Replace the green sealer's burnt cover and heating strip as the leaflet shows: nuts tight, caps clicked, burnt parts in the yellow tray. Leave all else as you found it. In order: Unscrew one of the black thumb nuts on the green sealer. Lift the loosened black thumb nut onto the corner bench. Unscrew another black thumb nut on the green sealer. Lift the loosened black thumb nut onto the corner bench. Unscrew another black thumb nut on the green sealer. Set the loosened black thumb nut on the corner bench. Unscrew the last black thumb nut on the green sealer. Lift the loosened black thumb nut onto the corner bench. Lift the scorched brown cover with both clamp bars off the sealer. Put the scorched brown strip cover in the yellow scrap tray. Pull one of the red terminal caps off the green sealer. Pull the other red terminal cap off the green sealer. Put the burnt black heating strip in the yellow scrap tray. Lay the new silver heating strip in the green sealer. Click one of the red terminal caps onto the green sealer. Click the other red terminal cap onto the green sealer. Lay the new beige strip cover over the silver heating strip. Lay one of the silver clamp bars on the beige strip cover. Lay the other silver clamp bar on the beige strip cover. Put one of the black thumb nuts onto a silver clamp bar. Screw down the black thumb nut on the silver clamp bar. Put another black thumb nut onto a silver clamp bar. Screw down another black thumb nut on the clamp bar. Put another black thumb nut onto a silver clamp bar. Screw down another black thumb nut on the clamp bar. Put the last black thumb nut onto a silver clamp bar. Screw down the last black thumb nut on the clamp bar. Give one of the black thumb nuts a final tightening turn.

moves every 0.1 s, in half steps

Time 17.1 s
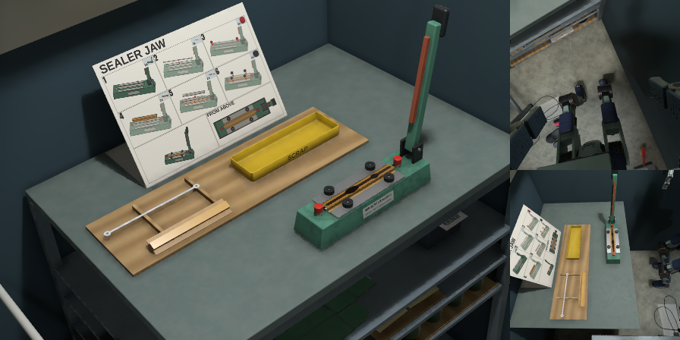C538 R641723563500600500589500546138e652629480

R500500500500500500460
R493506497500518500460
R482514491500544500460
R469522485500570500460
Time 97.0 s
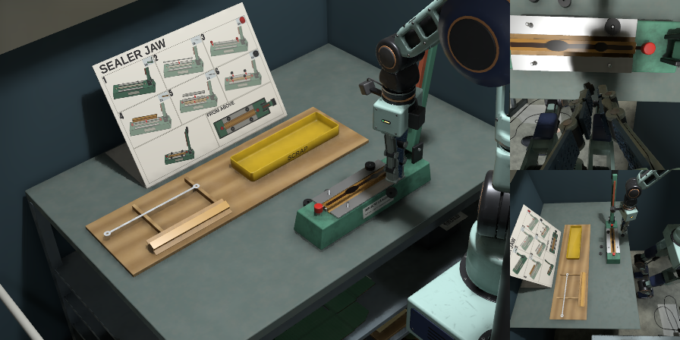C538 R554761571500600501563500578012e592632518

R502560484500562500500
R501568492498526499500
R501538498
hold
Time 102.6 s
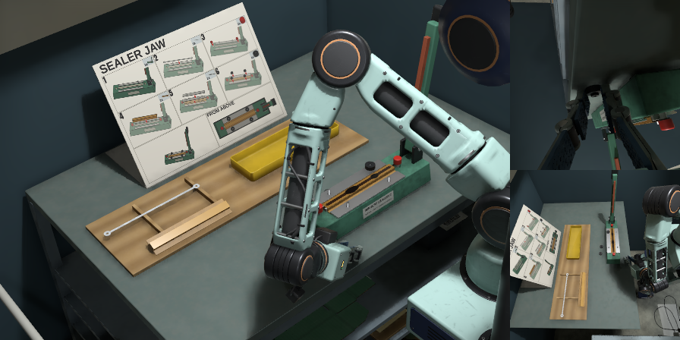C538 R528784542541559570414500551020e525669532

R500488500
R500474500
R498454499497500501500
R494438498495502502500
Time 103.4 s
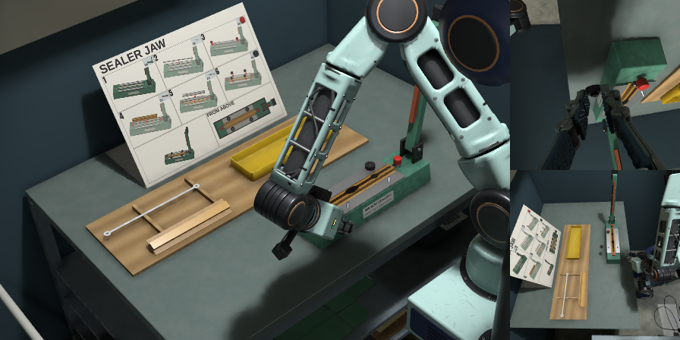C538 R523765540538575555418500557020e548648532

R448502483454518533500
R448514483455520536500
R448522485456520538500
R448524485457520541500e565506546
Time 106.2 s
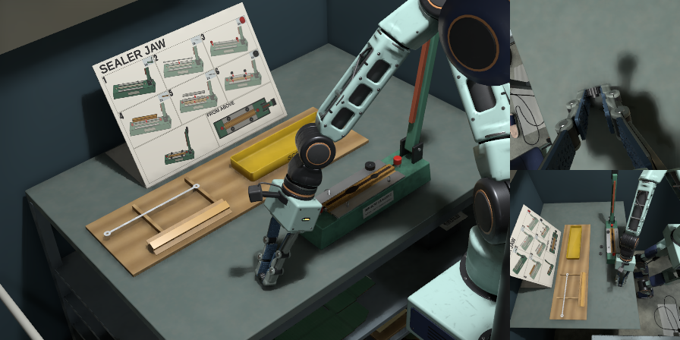C538 R487783528463591479451500587019e572656556

R500508500
hold
R500500500
hold
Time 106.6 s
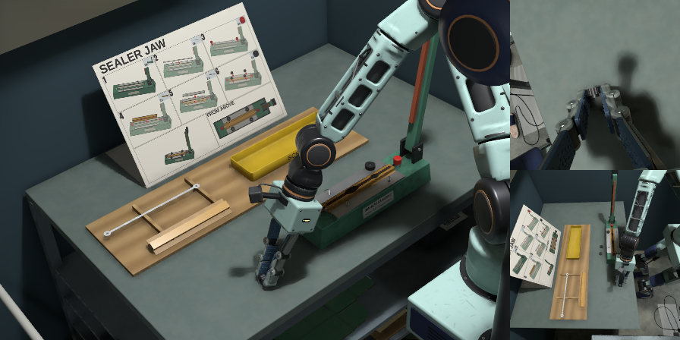C538 R487784528463591479451500587019e571656556

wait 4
R500500500500500500513
hold
hold
hold
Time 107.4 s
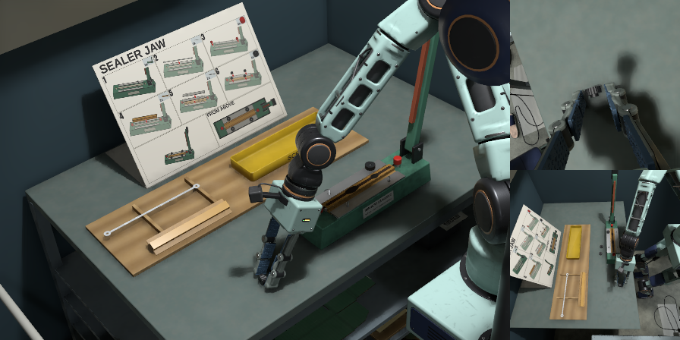C538 R487784528463591479451500587032e571656556

hold
hold
R496492498507500488500
R493480497515500474500
R490480494519500469500
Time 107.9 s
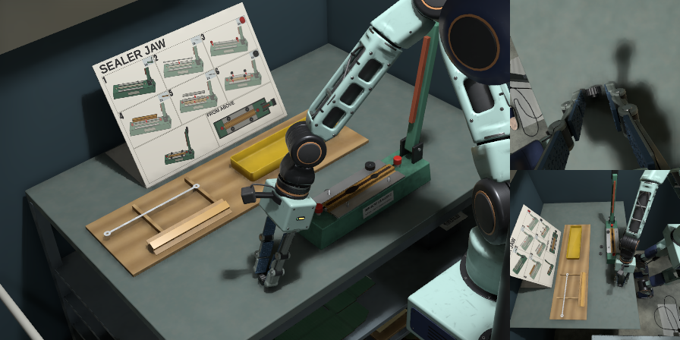C538 R487782528472595484451500587032e567653551

R491484494519500469500
R491488496518500466500
R491490494517500468500
R491494494519500469500
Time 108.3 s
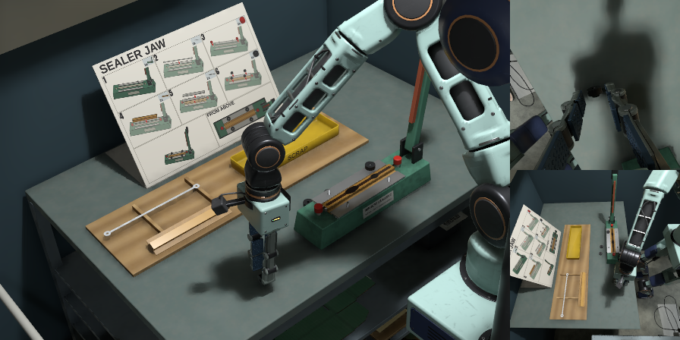C538 R485779527493600495451501587032e553652542

R493498495519500469500
R491500496519500469500
R493502497519500469500
R493502495519500469500
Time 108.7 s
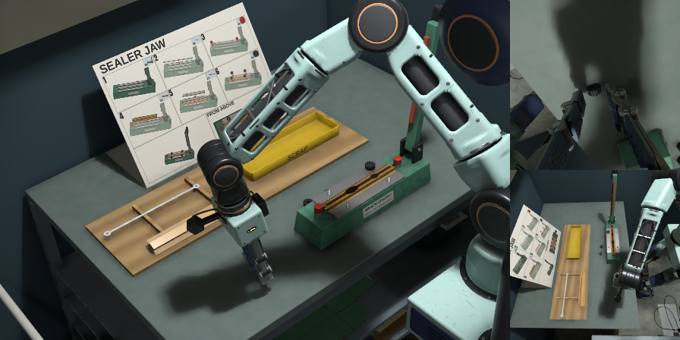C538 R483779526520597511451500587032e538658536

R493502495519500469500
R493504495519500469500
R495504496519500469500
R494504498519500469500
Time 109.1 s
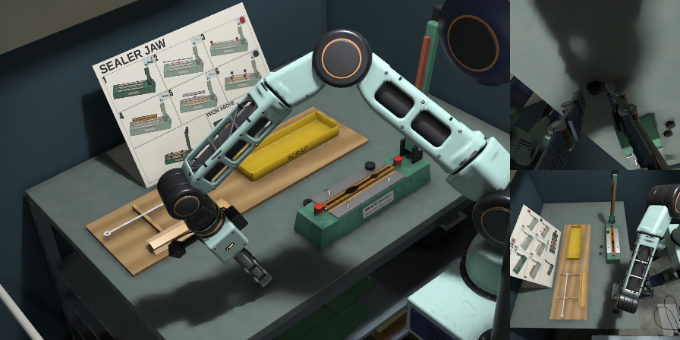C538 R482779525542588523451500587032e523669529

R494504498517500468500
R497508497517498468500
R499510497519498469500e447578461
R496510498519500469500
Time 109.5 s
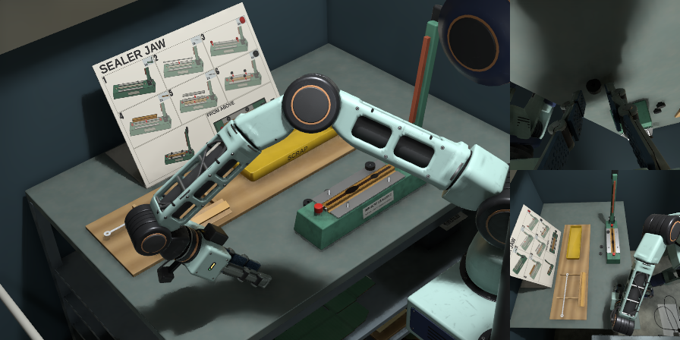C538 R481780525561571534451500587032e510684520

R496508498518500471500
R499506497512498481500
hold
hold
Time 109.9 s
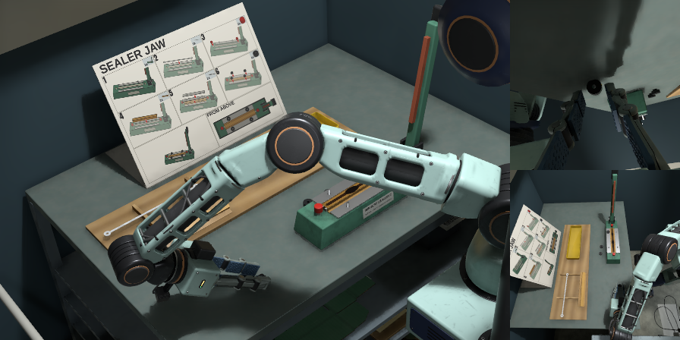C538 R481782524571558540450500587032e505695514

hold
R501508503
R501514503
R501514503
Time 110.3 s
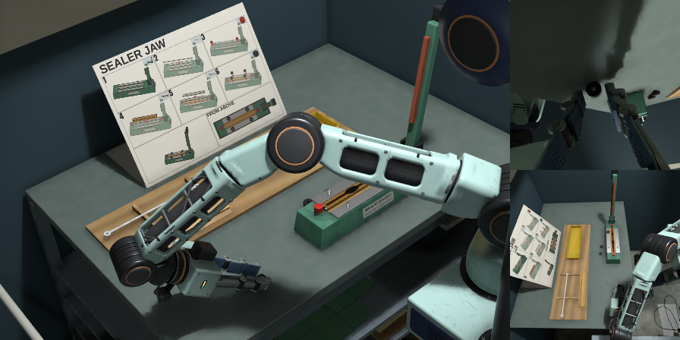C538 R481783525570558540450500587032e504696514

R500510500
hold
R500502500
R500500500500500500479
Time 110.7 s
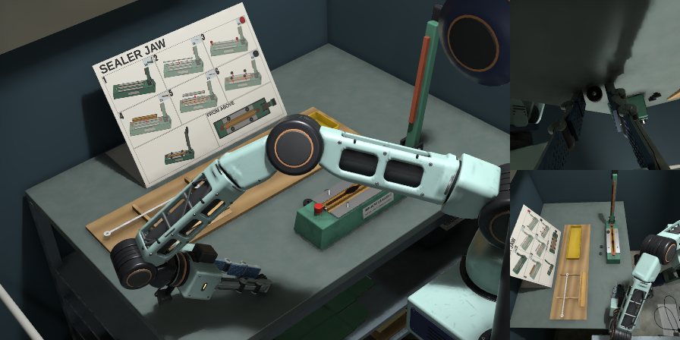C538 R481784525570559540450500587032e504697514

hold
hold
hold
hold
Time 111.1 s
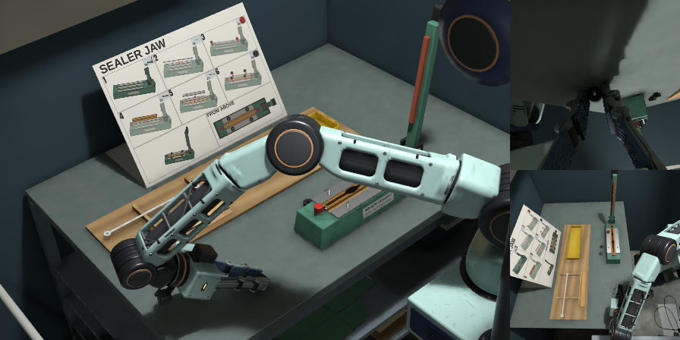C538 R481784525570558540450500587020e504697514

hold
hold
hold
R502494501492500514500
R503486503484500528500
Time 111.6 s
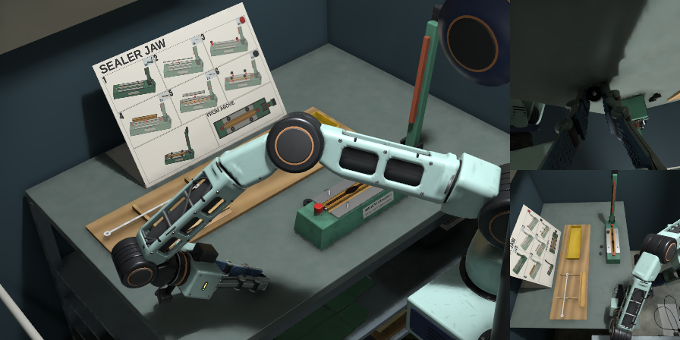C538 R481784525568562539450500587019e506693516

R505482504480502533500
R504486502480502533500
R504488502480500533500
R503488503480500533500
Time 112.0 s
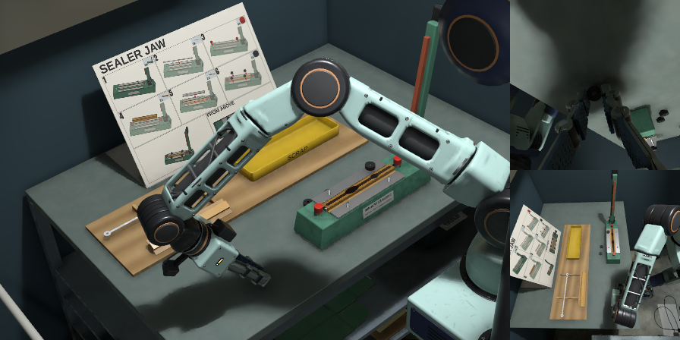C538 R482781526550582529450500587019e517674525

R503492503480502533500e567438547
R503496503481502531500
R505498504481500531500
R506498502480500533500
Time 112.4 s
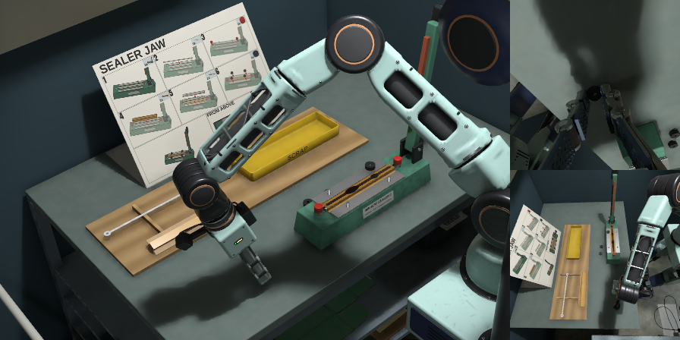C538 R483780526531593518451500587019e532662534

R506498502480500533500
R505500504480500533500
R505500504481500531500
R505500504480500533500
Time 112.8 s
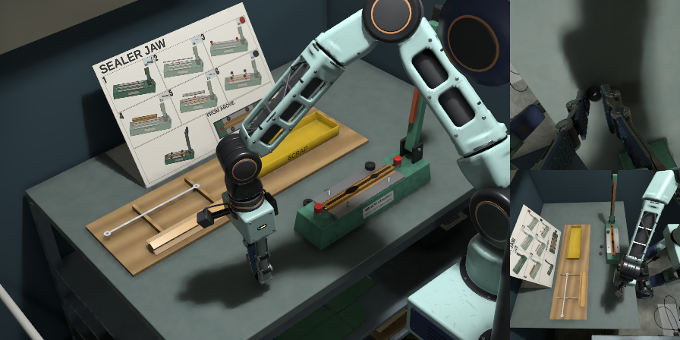C538 R484780527506600504451499587019e547653540

R505502504480500533500
R505502504480500533500
R506506502481500531500
R506508502481500531500
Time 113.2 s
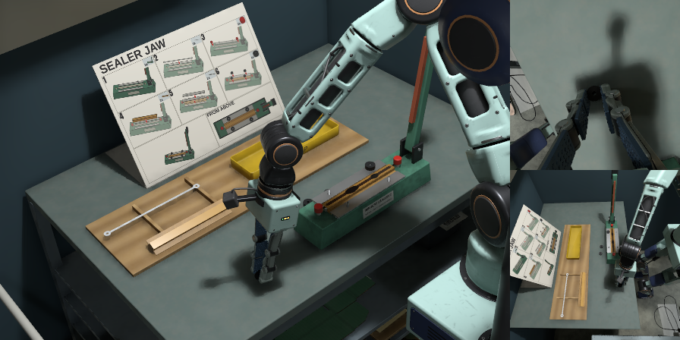C538 R485780527479597488451500587019e562651547

R506508502481500531500
R505508504480498533500
R505510504480498533500
R505510504481500531500
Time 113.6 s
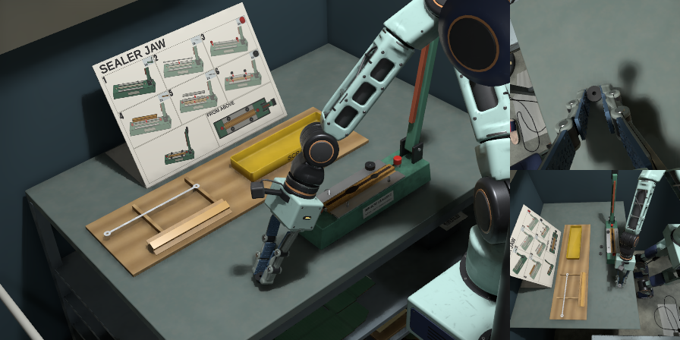C538 R486782528459588477450500587019e576659560

R502504501490500520500
R500502500497500507500
hold
hold
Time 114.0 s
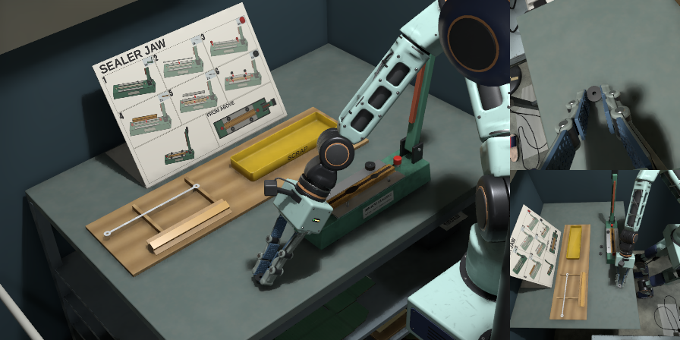C538 R486783528449581471450500587019e582664565

R502500501
R502502501
R500506500
R500508500
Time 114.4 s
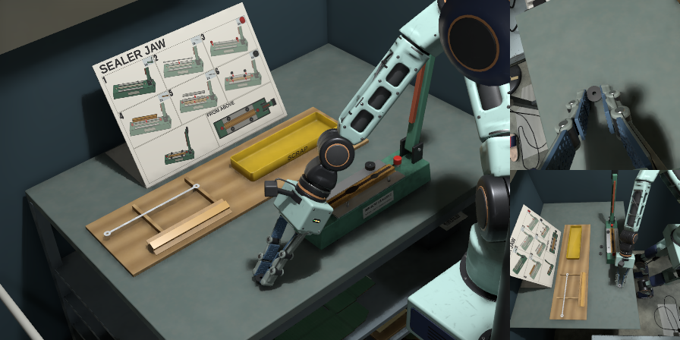C538 R486784528449581471450500587019e582664565

R500510500
R500500500
hold
hold
